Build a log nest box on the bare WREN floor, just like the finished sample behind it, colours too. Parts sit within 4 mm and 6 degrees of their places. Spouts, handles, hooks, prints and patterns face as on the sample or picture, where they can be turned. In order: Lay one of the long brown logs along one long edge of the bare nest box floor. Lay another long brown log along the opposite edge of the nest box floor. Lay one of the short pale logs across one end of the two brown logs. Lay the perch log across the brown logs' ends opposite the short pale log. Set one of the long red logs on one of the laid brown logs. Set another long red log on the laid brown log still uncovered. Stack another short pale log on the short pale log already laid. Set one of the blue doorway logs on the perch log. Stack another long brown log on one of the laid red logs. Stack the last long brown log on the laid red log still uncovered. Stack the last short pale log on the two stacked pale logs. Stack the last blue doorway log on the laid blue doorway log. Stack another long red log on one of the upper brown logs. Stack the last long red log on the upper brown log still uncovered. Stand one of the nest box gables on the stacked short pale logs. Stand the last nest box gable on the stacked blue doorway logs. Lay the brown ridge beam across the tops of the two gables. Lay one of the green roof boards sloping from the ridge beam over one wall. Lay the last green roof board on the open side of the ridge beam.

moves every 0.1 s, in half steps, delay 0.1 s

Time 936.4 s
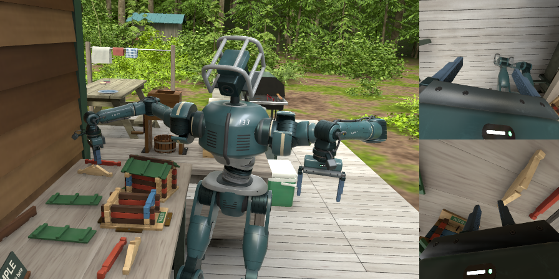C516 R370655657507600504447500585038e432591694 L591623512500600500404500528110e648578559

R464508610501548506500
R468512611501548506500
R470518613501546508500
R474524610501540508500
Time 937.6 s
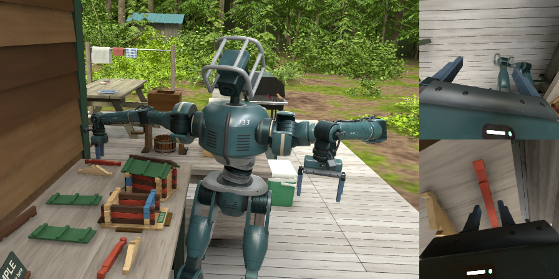C516 R354670712500600500512500599038e425602689 L591623512500600500404500528110e648578559

R494512499
R492522499
R492526499
R496526501
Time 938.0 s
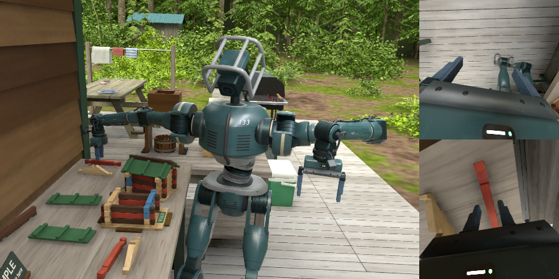C516 R353672712500600500512500599038e424603688 L591623512500600500404500528110e648578559

R500526500
R500524500
R500514500
R500504500
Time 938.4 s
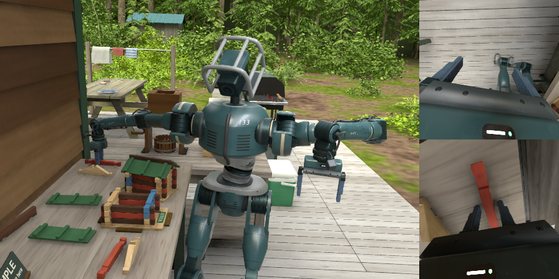C516 R353678712500600500512500599038e422607686 L591623512500600500404500528110e648578559

hold
hold
R500500498500500500462
hold
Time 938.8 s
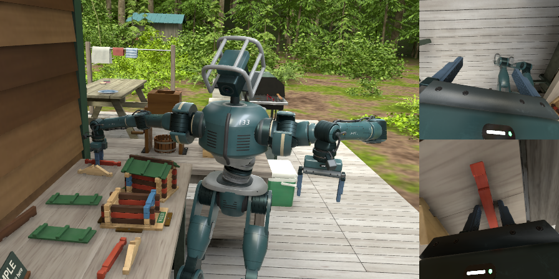C516 R353678712500600500512500599038e422607686 L591623512500600500404500528110e648578559

hold
R500500502
hold
hold
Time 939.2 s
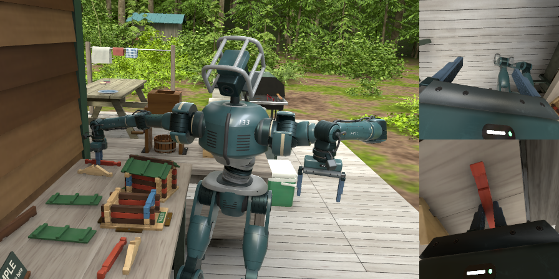C516 R353678712500600500512500599018e422607686 L591623512500600500404500528110e648578559

R499486496
R499458490
R498438472
R498436440
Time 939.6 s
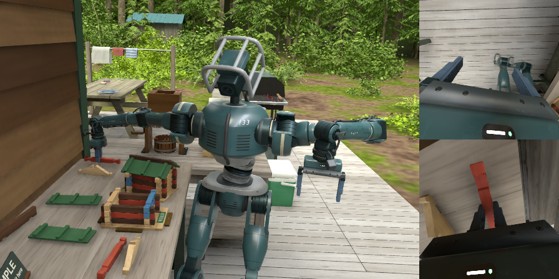C516 R353672710500600500512500599018e423604687 L591623512500600500404500528110e648578559

R500442409e531468524
R504446393
R507448386
R511452384e506472503
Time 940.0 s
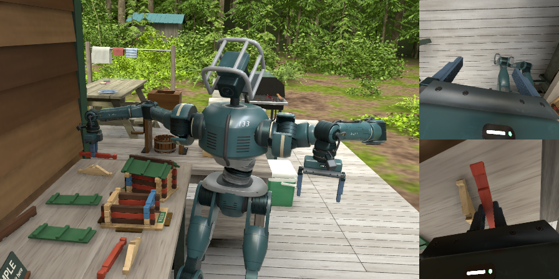C516 R354660690500600501512499599018e429596693 L591623512500600500404500528110e648579559

R515456381e498480498
R517458381e493488495
R521460382
R525460382498498498500
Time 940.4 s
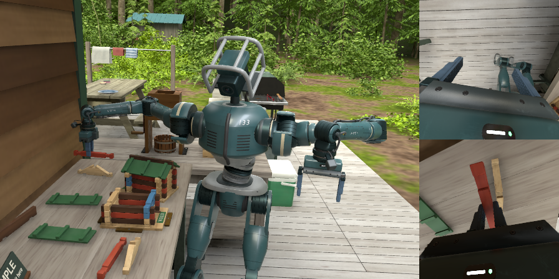C516 R358650664499600501512499599018e429591692 L591623512500600500404500528110e648578559

R531460383e478490483
R535460384498498500500e473496479
R538460386498496500500e471494476
R542458390500496498500e464492468
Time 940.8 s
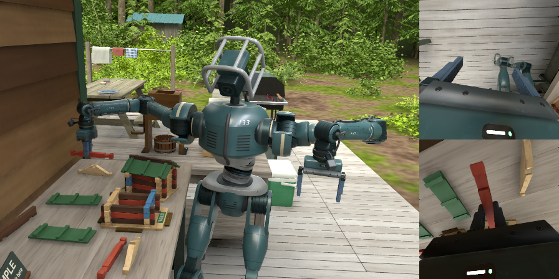C516 R364642642499600500511500599018e424588689 L591623512500600500404500528110e648578559

R546466389e459498463
R552478388498498498500e458500459
R556494390498496500500e458506455
R561510393500496500500e455510447
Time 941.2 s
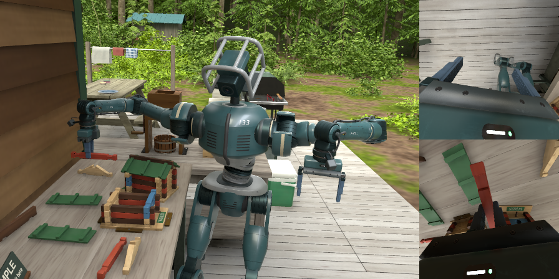C516 R377634614500600500508500600018e416587681 L591623512500600500404500528110e648578559

R563520395
R567524396500498498500
R571524398498496498500
R576522401498496500500
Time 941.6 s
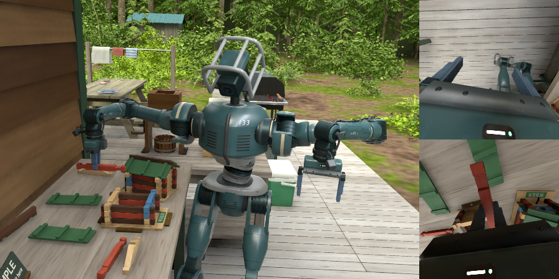C516 R389637594500600500506500600018e406589668 L591623512500600500404500528110e648578559

R578522405
R581522407500498500500
R583524411500496498500
R586522414
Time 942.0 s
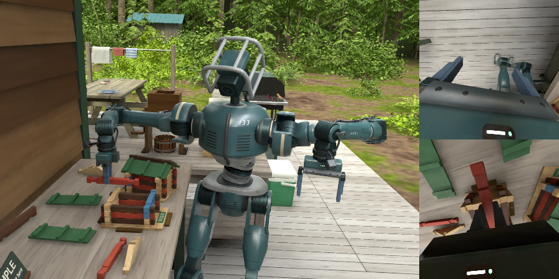C516 R407642573499600500504500600018e397593648 L591623512500600500404500528110e648578559

R576526430
R556536450e497516432
R533532472500500500500e499506462
R513514488
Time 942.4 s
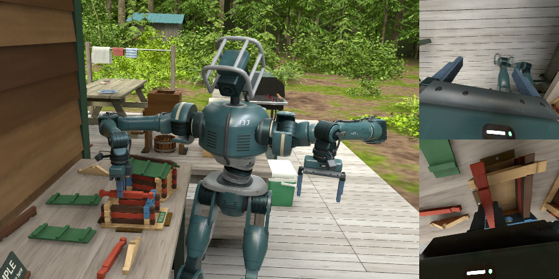C516 R424649557500600500502500600018e394598628 L591623512500600500404500528110e648578559

R502502498
hold
hold
R500504500
R500508498
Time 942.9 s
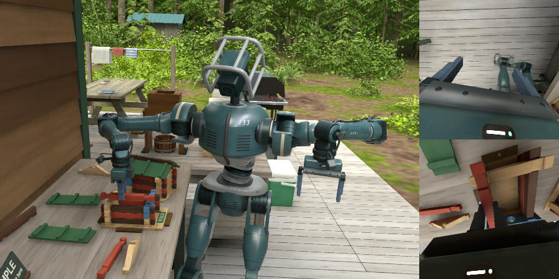C516 R425650556499600499502501600018e394598626 L591623512500600500404500528110e648578559

R500510498498498500500
R500510498
R500510498
R500512498
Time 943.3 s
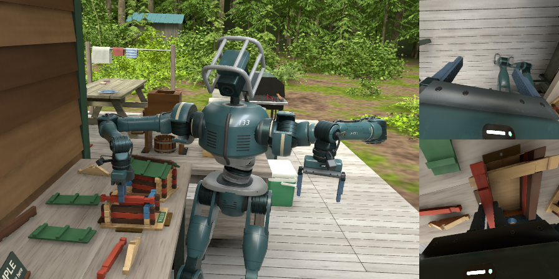C516 R425653555499600499501501600018e394599626 L591623512500600500404500528110e648578559

R500512500
R500512502
R500512500
R502512500
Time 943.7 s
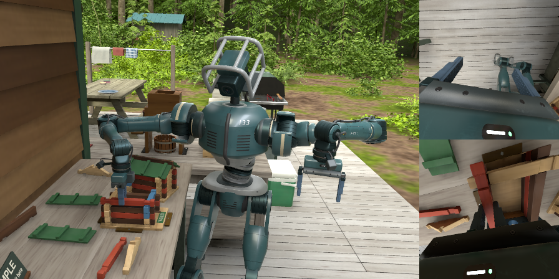C516 R425655555500600499501501600018e394599626 L591623512500600500404500528110e648578559

hold
hold
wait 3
R500502500500500500519
hold
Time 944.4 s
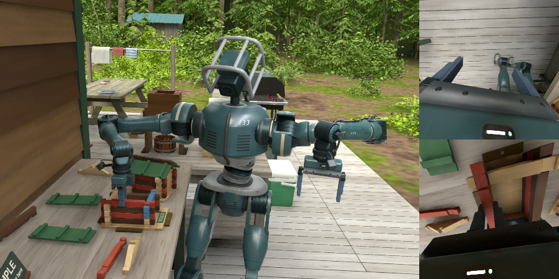C516 R425656555499600499501501600018e394600626 L591623512500600500404500528110e648578559

hold
hold
hold
hold
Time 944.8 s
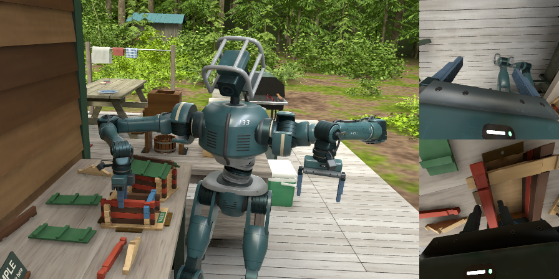C516 R425657555499600499501501600037e394600626 L591623512500600500404500528110e648578559

R500484498
R499458496
R502448484500494500500
R504456465500486500500
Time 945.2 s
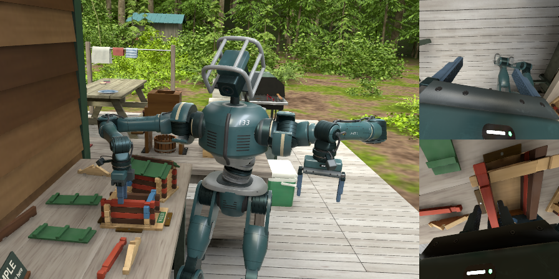C516 R425651555499600498501502600037e394599625 L591623512500600500404500528110e648578559

R503474445500472498500
R503494431500456498500
R503508427500448500500
R505518429500444500500
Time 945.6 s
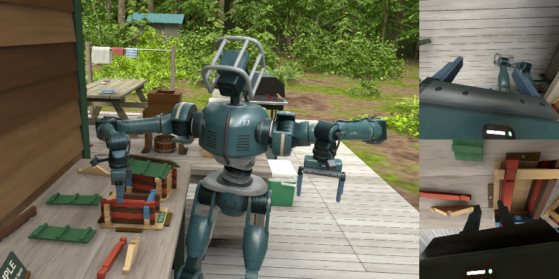C516 R426646542500600499475501597037e395600614 L591623512500600500404500528110e648578559

R505524429500442500500
R503530429500440500500e522508439
R503532431498440500500e525504440
R503530431498442500500
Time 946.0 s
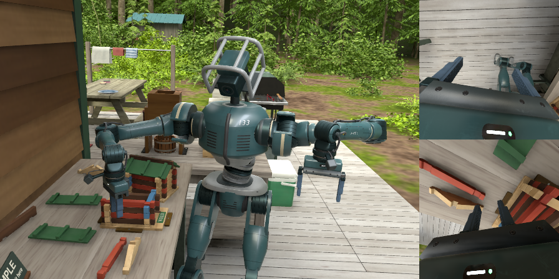C516 R427652526500600500435500576037e400602599 L591623512500600500404500528110e648578559

R503530431498442500500
R503532431500442498500
R503532429500442500500
R504534425498444500500
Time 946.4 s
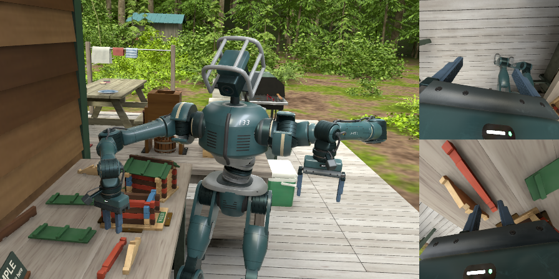C516 R428658510501600501409500541037e407604586 L591623512500600500404500528110e648578559

R503540431498456500500
R501548447498472500500
R502540466498486500500
R500518486
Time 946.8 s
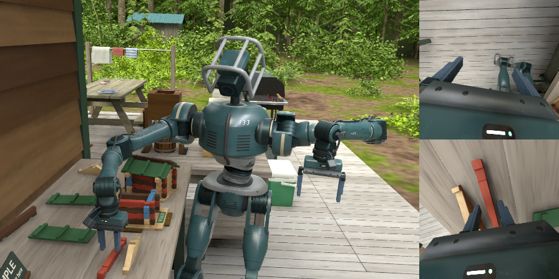C516 R429667497500600501401500513037e418607573 L591623512500600500404500528110e648578559

hold
hold
hold
R500516500
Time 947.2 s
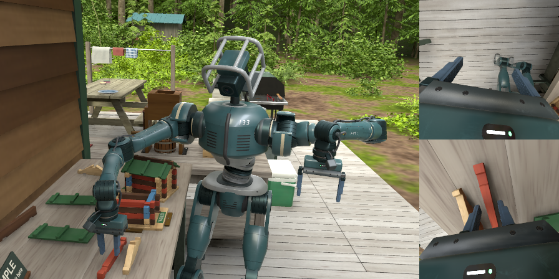C516 R429668496500600500401500512037e420608571 L591623512500600500404500528110e648578559

R502532502
R502538502
R500532500
R500520500
